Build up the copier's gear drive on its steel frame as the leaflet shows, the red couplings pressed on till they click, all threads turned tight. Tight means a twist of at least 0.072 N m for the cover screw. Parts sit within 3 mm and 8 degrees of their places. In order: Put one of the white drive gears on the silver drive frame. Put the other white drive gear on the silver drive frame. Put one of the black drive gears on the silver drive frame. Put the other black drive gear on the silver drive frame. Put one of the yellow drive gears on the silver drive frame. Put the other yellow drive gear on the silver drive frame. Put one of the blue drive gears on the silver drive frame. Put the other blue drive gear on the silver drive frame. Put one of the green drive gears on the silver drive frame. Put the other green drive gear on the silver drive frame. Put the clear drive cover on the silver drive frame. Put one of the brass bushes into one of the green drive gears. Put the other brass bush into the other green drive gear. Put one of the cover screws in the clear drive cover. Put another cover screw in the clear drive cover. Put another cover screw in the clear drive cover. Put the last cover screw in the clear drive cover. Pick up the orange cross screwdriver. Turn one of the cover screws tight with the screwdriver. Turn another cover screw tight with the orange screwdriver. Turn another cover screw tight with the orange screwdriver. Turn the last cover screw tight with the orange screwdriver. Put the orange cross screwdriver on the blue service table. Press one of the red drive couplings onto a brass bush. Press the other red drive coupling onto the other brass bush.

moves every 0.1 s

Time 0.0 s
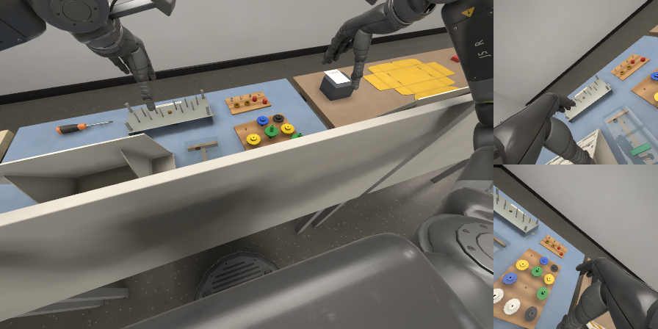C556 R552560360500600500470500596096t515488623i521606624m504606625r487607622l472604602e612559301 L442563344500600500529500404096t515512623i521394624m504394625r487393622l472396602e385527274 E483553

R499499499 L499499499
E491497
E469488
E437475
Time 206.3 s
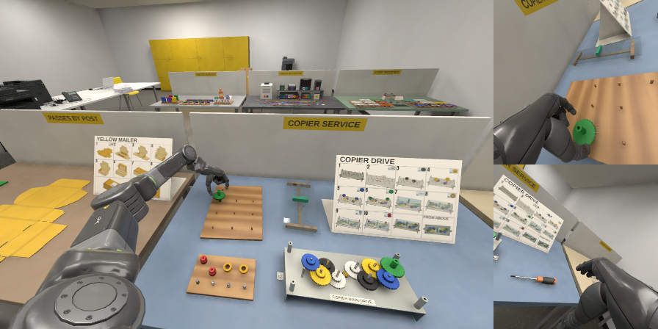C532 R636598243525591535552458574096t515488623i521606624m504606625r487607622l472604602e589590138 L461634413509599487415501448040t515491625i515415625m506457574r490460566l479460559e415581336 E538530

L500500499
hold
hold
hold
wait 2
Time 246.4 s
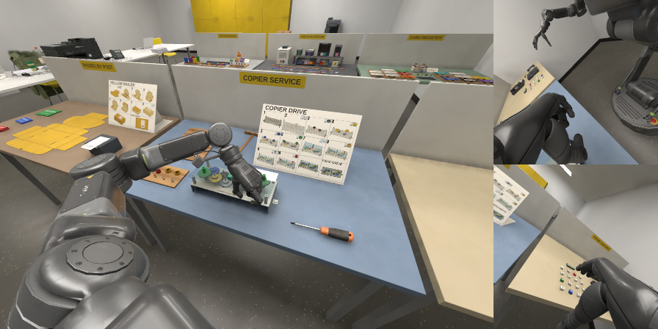C540 R636595247524591535551458575096t515488623i521606624m504606625r487607622l472604602e590588141 L491617345502600493420506559020t516478606i517430607m507456573r490460565l479461559e405575331 E537538

L465502529498480501500i499497501l500500501
L465502529499480501500
L465502529499480501500
L466502529499480501500
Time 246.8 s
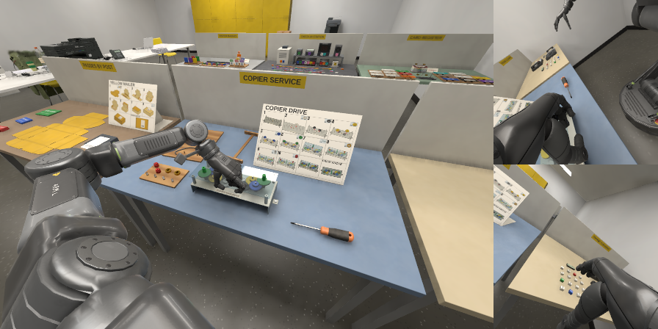C540 R636595247524591535551458575096t515488623i521606624m504606625r487607622l472604602e591588141 L477617357504600491406506535022t517479606i517427608m506456574r490460566l478461560e395566325 E537538

L465502530499479501500
L465502529499480501500
L466502528499480500500
L466502529499480500500
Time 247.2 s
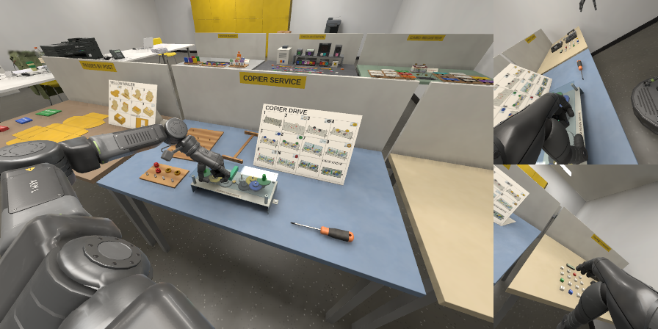C540 R636595247524591535551458575096t515488623i521606624m504606625r487607622l472604602e591588141 L463618369506599491400506506022t517479606i517427608m506456574r490460566l478461560e390557319 E537538

L465502529499480501500
L465502529498480501500
L466502528498480501500
L466502529499480501500
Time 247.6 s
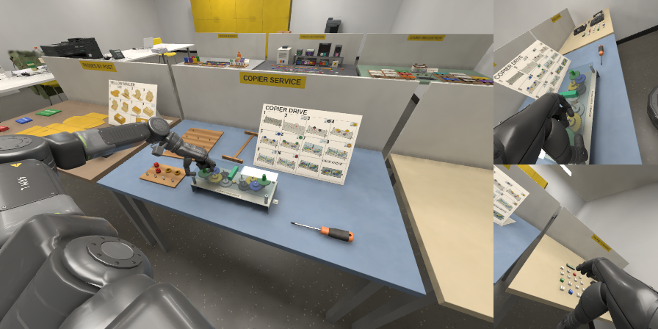C540 R636595247524591535551458575096t515488623i521606624m504606625r487607622l472604602e591588141 L448619381508599490403505477022t517479606i517427608m506456574r490460566l478461560e388553317 E537538

L466502529499480501500
L466502529499480501500
L466502528499480501500
L466502528499480501500
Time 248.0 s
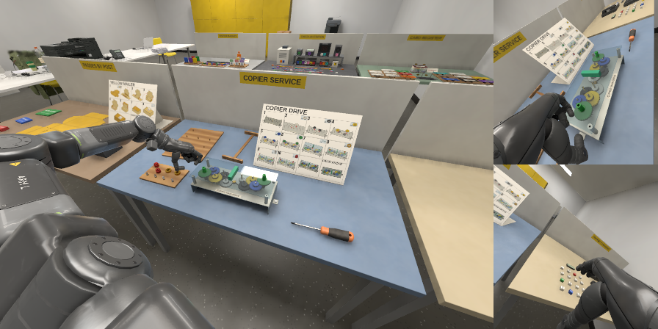C540 R636595247524591535551458575096t515488623i521606624m504606625r487607622l472604602e591588141 L434620393510599491413504451022t517479606i517427608m506456574r490460566l478461560e388552317 E537538

L466502528498479501500
L466502529498479501500
L467502529499480501500
L468503528499480501500
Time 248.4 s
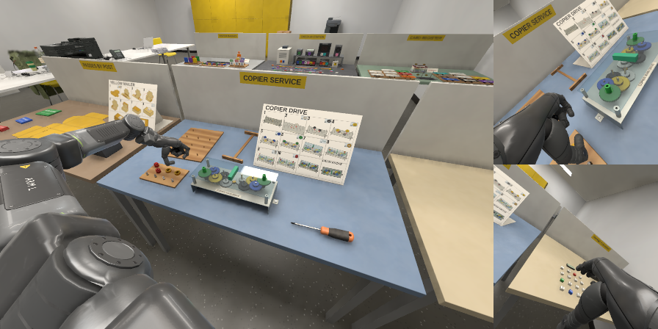C540 R636594247524591535551458575096t515488623i521606624m504606625r487607622l472604602e591588141 L420621404512599491431502427022t517479606i517427608m506456574r490460566l478461560e389556319 E537538

L471505525499481501500
L477512520499486501500
L485519513500492501500
L494528507500496501500
